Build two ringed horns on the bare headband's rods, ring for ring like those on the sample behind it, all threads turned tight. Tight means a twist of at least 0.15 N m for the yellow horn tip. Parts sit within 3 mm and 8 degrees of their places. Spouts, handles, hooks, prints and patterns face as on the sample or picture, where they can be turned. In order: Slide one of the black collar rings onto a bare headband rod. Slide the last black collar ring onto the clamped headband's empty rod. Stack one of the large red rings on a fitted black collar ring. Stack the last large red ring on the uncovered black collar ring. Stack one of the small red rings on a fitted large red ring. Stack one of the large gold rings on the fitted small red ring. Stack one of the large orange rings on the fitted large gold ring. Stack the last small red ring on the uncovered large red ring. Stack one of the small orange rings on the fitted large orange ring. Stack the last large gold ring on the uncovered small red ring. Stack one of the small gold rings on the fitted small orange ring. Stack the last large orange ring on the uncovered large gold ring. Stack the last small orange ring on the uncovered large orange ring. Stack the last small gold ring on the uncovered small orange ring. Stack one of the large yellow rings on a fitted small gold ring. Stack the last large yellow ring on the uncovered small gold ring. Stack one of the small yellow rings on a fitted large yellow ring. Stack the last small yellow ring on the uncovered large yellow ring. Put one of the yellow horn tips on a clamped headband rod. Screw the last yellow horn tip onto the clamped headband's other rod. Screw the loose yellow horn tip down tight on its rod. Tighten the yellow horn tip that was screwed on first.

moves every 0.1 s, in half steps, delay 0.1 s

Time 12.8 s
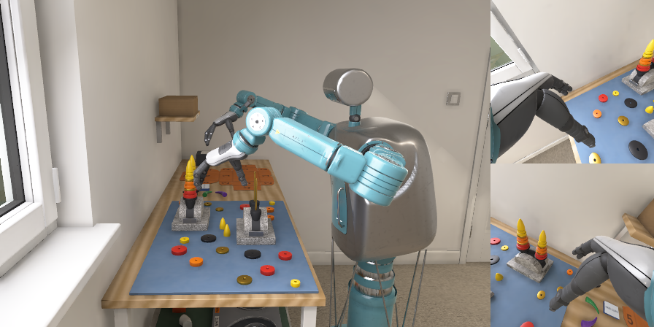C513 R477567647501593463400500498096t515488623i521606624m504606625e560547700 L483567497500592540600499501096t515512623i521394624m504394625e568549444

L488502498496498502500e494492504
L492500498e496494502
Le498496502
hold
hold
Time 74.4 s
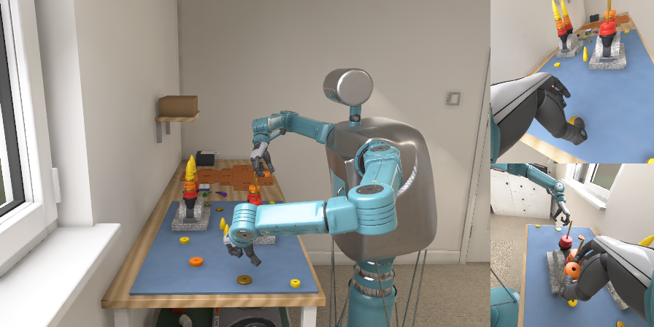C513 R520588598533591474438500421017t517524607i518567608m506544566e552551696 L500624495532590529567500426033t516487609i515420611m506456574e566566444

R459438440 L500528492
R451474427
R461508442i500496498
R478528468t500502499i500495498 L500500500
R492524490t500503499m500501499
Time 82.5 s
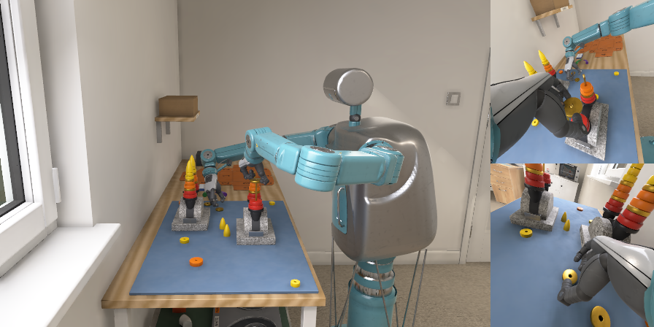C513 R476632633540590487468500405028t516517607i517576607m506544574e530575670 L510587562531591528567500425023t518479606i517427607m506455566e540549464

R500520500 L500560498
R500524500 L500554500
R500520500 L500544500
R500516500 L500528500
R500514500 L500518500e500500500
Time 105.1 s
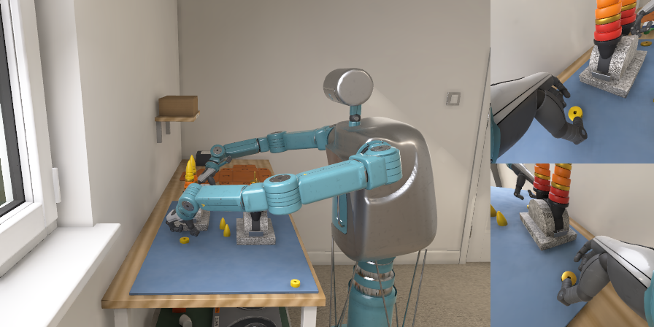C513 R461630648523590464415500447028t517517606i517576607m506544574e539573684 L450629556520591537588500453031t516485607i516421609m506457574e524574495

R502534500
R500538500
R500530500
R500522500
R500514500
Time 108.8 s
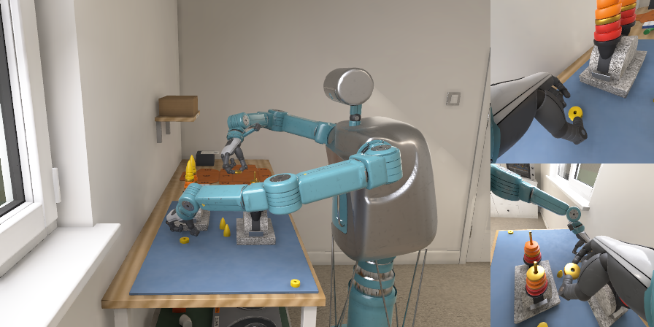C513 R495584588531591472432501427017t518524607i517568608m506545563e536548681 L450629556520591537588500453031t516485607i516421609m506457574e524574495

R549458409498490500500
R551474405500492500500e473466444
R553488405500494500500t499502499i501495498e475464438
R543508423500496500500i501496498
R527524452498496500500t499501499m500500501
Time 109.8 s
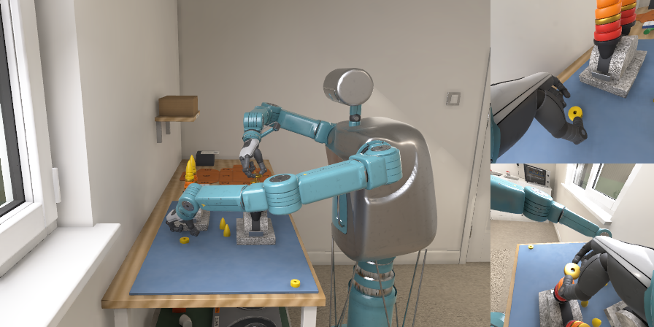C513 R511581560533591474438500421017t517524607i517568608m506544566e527540663 L450629556520591537588500453031t516485607i516421609m506457574e524574495

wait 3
R498502502 L500502500
R498504502 L500504500t500497500i500503499m500500499
R498506500 L500504500t500498499i500502499m500500501
R498506500 L500504500t500499500i500501500m500500501
R500506500 L500504500t501497499i501503499m500500499
R500508500 L500504500t500499499i500501499m500499500
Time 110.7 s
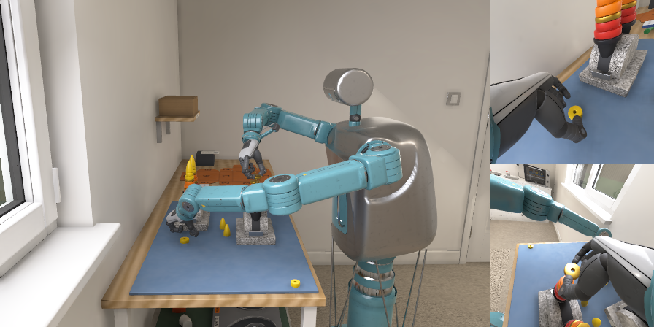C513 R510582560534590474438500421017t517524607i517568608m506544566e527540663 L450630556520591537588500453028t516483607i516423608m506457574e524575495

R500510500 L500504500
R500514500 L500506500m500500501
R500522500 L500514500
R500530500 L500522502
R500534500 L500524502i500501500
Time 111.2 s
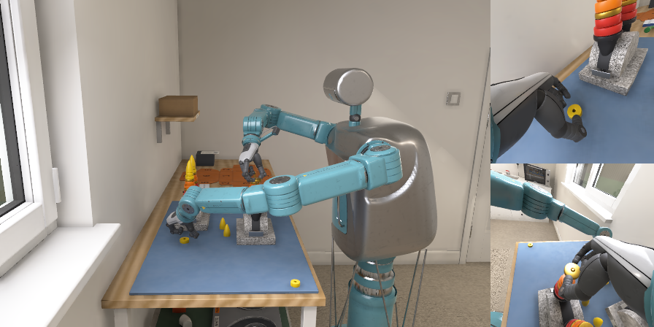C513 R510586560533591474438500421017t517524607i517568608m506544566e527542663 L450632556520591537588500453027t516482606i516424607m506456575e525576496

R500530500e498506498 L500522502
R500522500 L500518500
R500514500 L500514500
R500510500 L500510500
R500506500 L500508500
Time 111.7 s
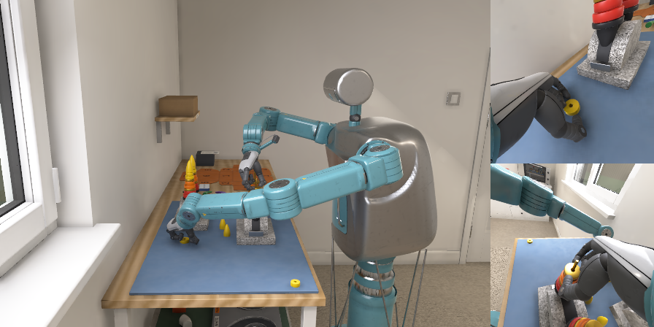C513 R510592560533590474438500421017t517524607i517568608m506544566e526544663 L450637557520591537588500453026t516482606i516425607m506456575e525579498

R500504500
hold
hold
hold
Rt500501500i500498500 L502504500t501496500i501505500
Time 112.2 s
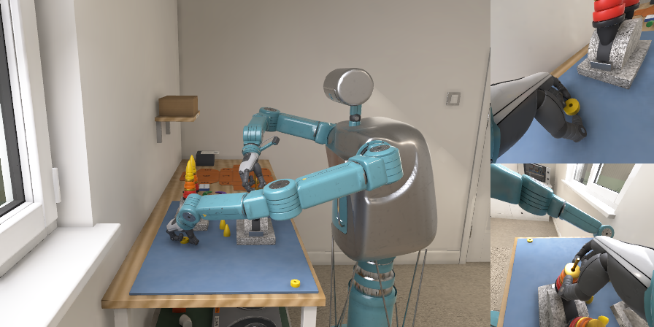C513 R510593560533590474438500421017t517524607i517568608m506544566e526545663 L450637557519591537588500453026t516482606i516425607m506457573e525579498

Rt500500501i500499500 L502502500500498498500
R500500500500498500500t500499500i500501500
R498498502t500498500i500502500 Lt500498500i500504500
R488486508500500500500t500497500i500502499 Lt500498500i500504500
R476470518500502500500t500496500i500503499 Li500504500
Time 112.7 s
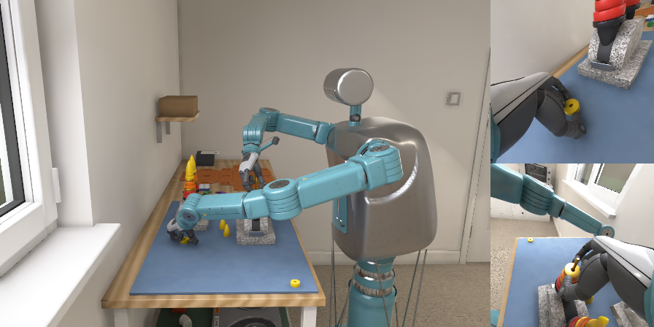C513 R510593560534591474439500421019t517523607i517569608m506544566e526545663 L450637557520591537589500454019t517478606i517430607m506457574e525579498

R460450532t499496500i499506500m500500503 Lt501496500i500499500
R447438543500502500500t499497499i499505500m500500505 Lt501500500i500500501
R439450559500506500500m500500506 L502486500t500499499i500502499m500500499
R439474571500512500500m500500505 L504464500t500497499i501506498m500500497e498472480
R453518579500518500500 L520434502500504500500t500495499i501506498e501454456
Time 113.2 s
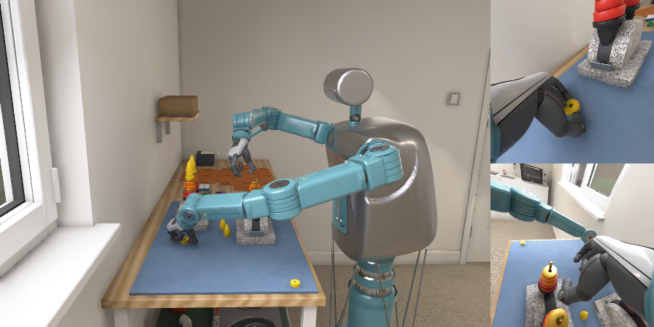C513 R500582569533591473437500422026t517518606i516575608m506544571e528544668 L450636557520591537589499454017t517476606i517432608m506456574e525578497

R469554580500522500500e531518556 L542416504500508500500m500500497e507444438
R493578574502526500500 L564414505500512500500t500495499i501506499m500500497e515444430
R511584566502528500500 L578416507502516500500t500494498i501506498m500500497e521446434
R531588558500528500500 L584418509502518498500m500500497
R545588551500528500500 L582420509500516498500t500495498i501507497m500500497
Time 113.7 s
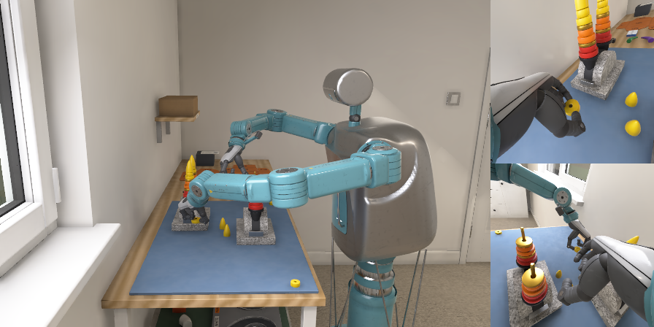C513 R493595589527591467423500437027t517518606i516575607m506544574e537549682 L462617558522591536585500447015t517475607i517433608m506456569e527565482

R553588547500528500500 L582420509500516498500
R553586545500526500500 L584418507500516498500m500500497
R550586541500524500500 L584418507500518498500e522454468
R542584534502520500500 L582420509500518500500
R526570522502514500500 L582420509500518500500m500499498
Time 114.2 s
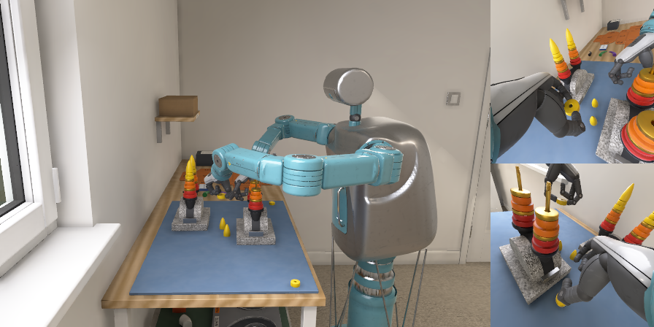C513 R506617601518590461410500457027t517518606i516575607m506544574e549558695 L484596560527591532577500436015t517475607i517433608m506456565e534553471

R512552510 L584420509500516498500
R504528502 L586430509502514498500
R500510500500500500500 L586448509502512498500
R498502500 L562486505e516488484
L534518502e508498492
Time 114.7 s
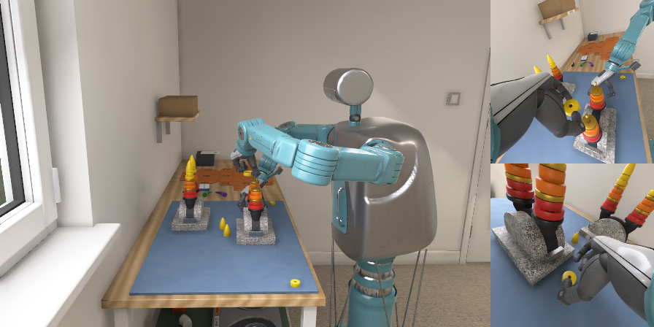C513 R510629604516591461407500463027t517518606i516575607m506544574e552565696 L506578562531591529568500426015t517475607i517433608m506455563e539545465

L512524502
Lt500497499i501505498
L500502500t500499499i501504499m500500501
Lm500500502
Lm500500503
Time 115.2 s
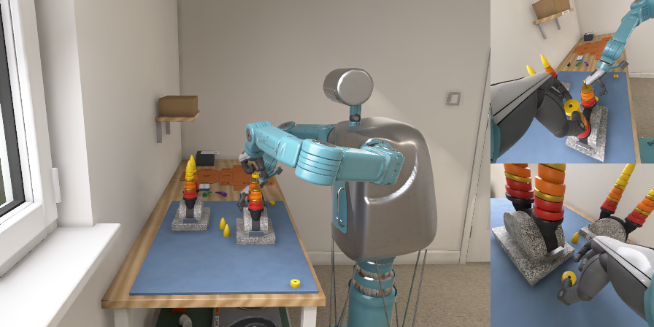C513 R509629604516591461407500463027t517518606i516575607m506544574e552565696 L511581562532590528567500426015t517475607i517433608m506455563e541545464

hold
hold
R500502500 L500502500i500504498
R500504500 Lt499498499
R500504500 L498504500
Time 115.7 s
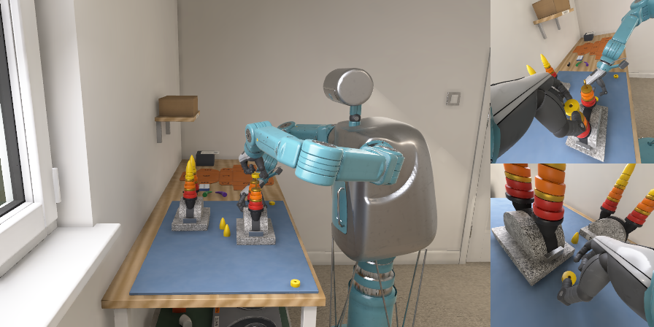C513 R509629604516591461407500463027t517518606i516575607m506544574e552565696 L510581562532590528567500426016t517475606i517433608m506455566e541545464

R500504500 L498506500i501505498
R500504500 L500508500t500498499
R500504500 L500510500
R500504500 L500510500
R500506500 L500514500
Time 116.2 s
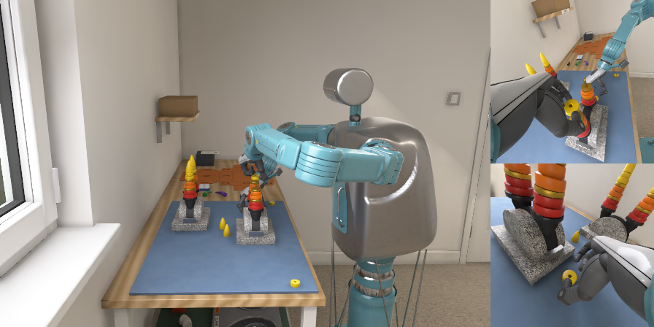C513 R509630604516591461407500463027t517518606i516575607m506544574e552566696 L510583562532590528567500426015t517475607i517433608m506455566e540546464

R500514500 L500522500
R502522500 L500530500
R502524500 L500530500
R500522500 L500522500m500500499
R500518500 L500514500
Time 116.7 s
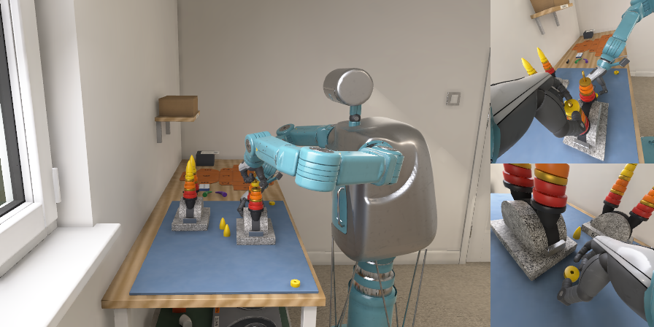C513 R510635604516591461407500463027t517518606i516575607m506544574e552568696 L510589562532590529567500426015t517475607i517433608m506455566e540549464

R500514500 L500510500
R500510500 L500506500
R498506500
hold
R500502500m500500501
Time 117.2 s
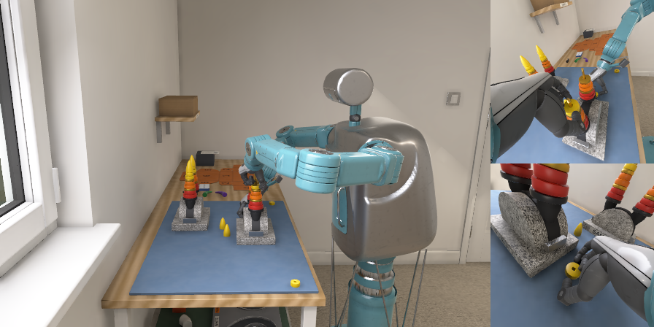C513 R509637604516591461407500463027t517518606i516575607m506544574e552570695 L510591562532590528567500426015t517475607i517433608m506455565e540550463

hold
hold
hold
Rt500504500i500495500 Lt499499499i500502499
R500502500500498500500 L500500500500498500500t500499500i500501500
Rt500504500 Lt500501500i500499500
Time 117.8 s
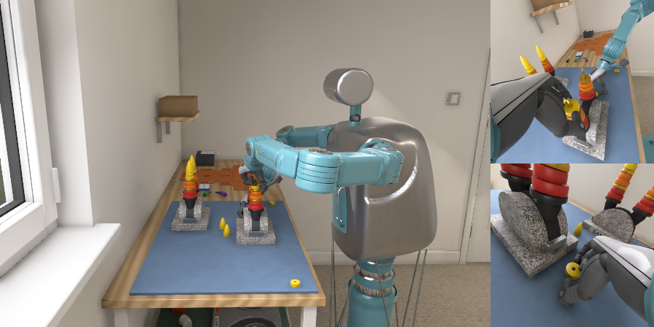C513 R509637604516591461407500463024t516520606i516573608m506544574e552570695 L510591562532590529567500426016t517475607i517433608m506455565e540550463

Rt500503500i500495500 L498500498t500502500i500498500
Ri500495500 L488494488500502500500t500503500i500498500
Ri501495500 L478488474500504500500t500504500i500497500
Rt501503500i500501500 L477492446500508500500t499505500i499495500m500501504
R500500500t500499500i500499500 L485502424498514500500t499503500m500500506e532516464
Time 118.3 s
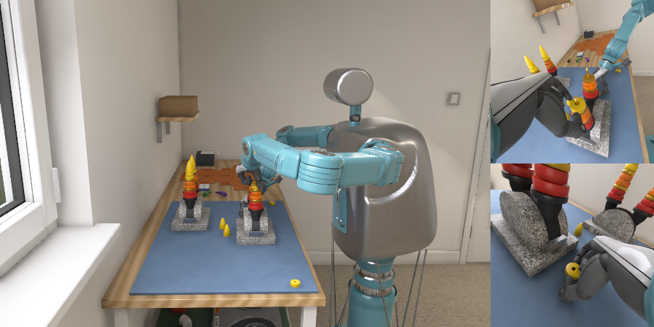C513 R509638604516591461408500462017t516523606i517567608m506543574e551570695 L508589558532590528566500425021t517479607i517429608m506455565e541550462

R500484500t500501500i500497499m500500499 L505520412500520500500m500500506e542520459
R500464498t500503499i501494498m500500497 L527536412500524500500m500500505
R500432494500496500500e498454504 L539544414500526500500m500501504
R500408492500490500500t500502499i500498499m500500497 L543546417500526500500
R500394490500484500500t500501499m500500497 L541546416500526500500
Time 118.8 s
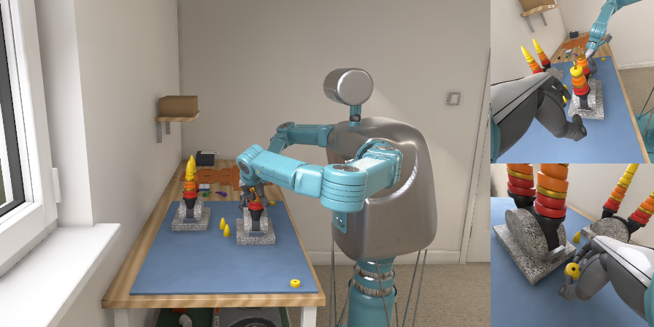C513 R509628603517591461408500460016t517524606i517566608m506544571e552565696 L512597536536591522551500414025t516481607i516426608m506457573e552557452

R500390486500480500500m500500497 L541546414498526500500
R498388484500478500500m500500497 L541546414498526500500
R498390482500478498500 L541546414498526500500
R500390482500478498500m500501498e492452488 L541546416500526500500
R500390482500478498500e490456486 L539546416500526500500
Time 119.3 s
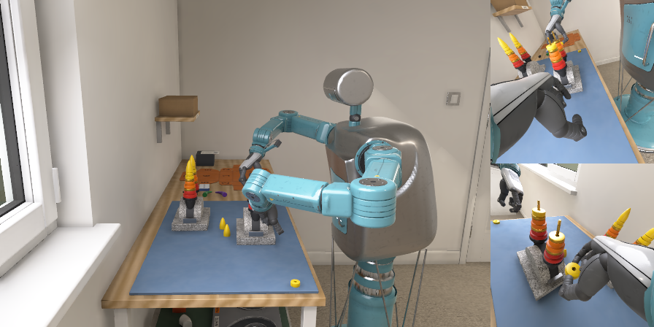C513 R509599600523591465417500445016t517524606i517567608m506544567e551551695 L523609513540591513530500405024t516481607i516426608m506457574e566562444

R500394474500476500500e480458476 L541546416500526498500
R500406460498474498500m500500501e468462466 L541546416498526498500
R501440438498470498500 L537550422498524500500
R503478426500470500500 L531552432498522500500
R503512442500478500500 L521552456498514500500
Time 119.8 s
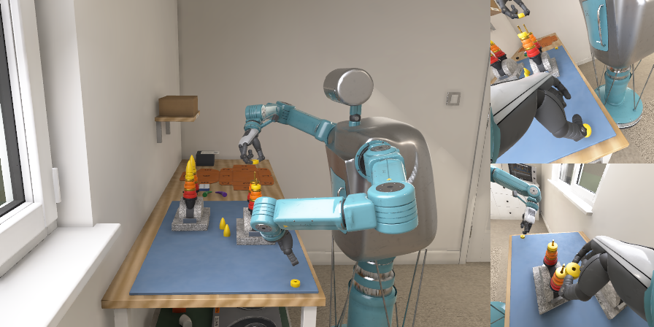C513 R510577589531591471432500427016t517524606i517567608m506544567e544540688 L533621492542591504508500400024t516481607i516426608m506457574e576564441

R500528470500488500500 L510544480500506500500
R500524490 L504524496
L500508500
hold
hold
